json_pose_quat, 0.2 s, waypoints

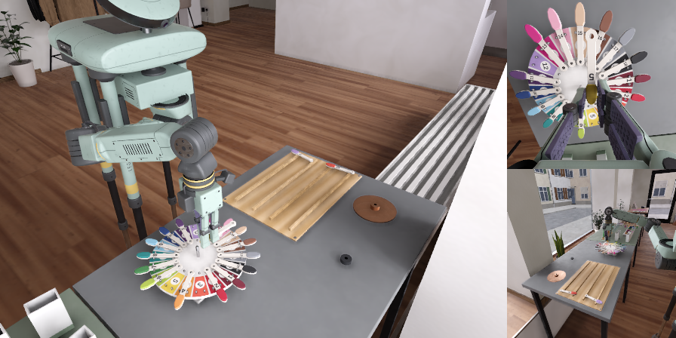R 699 -215 123, 0 1 -100, 100 -3 0, 17. Base. Camera 1204 -535 690, -61 57 -55, 68 73 -1
{"arm": {"position": [0.699, -0.215, 0.123], "rotation": [0.003, -0.717, -0.697, -0.003], "gripper": 0.017}, "base": [0.000, 0.000, 0.000]}

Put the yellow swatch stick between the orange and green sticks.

{"arm": {"position": [0.706, -0.278, 0.124], "rotation": [0.000, -0.654, -0.756, 0.002], "gripper": 0.012}}
